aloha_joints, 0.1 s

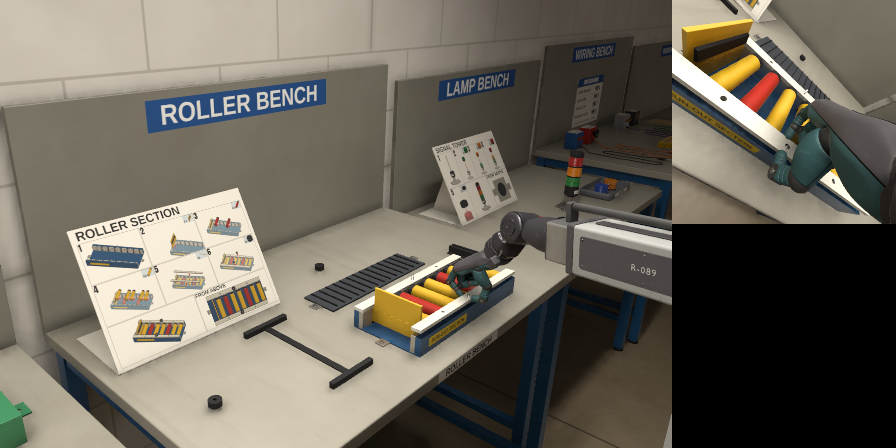R joints 18 82 40 13 -49 -26, 642 -144 53, -4 -3 -100, 100 3 -4, 4, tips 18 30 104, 18 66 106, 7 33 70, -8 29 64, -17 31 56. Torso joints 694. Base. Camera -13 941 704, 66 -66 -35, -70 -71 1
[0.310, 1.424, 0.040, 0.230, -0.851, -0.452, 0.05, 0.018, 0.030, 0.104, 0.018, 0.066, 0.106, 0.007, 0.033, 0.070, -0.008, 0.029, 0.064, -0.017, 0.031, 0.056, 0.694, 0.000, 0.000, 0.000]

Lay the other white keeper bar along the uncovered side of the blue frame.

[0.316, 1.416, 0.037, 0.253, -0.825, -0.486, 0.00, 0.018, 0.037, 0.101, 0.019, 0.060, 0.104, 0.007, 0.033, 0.070, -0.008, 0.029, 0.063, -0.016, 0.031, 0.057, 0.694, 0.000, 0.000, 0.000]
